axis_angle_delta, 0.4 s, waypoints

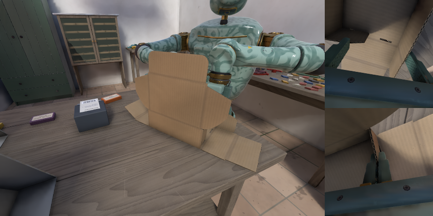R 632 -91 52, 40 -8 -91, -18 -98 1, 2. L 584 125 83, 11 0 -99, -99 -1 -11, 104. Base. Camera 1064 240 365, -72 -50 -48, -57 82 -1

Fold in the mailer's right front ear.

right position: 0.0 -0.2 -0.7; rotation: -0.89 0.43 -0.13 1.0; gripper: 0.0
left position: 0.1 0.0 -2.3; rotation: 0.26 -0.79 0.56 0.2; gripper: 10.3
base: 0.0 0.0 0.0
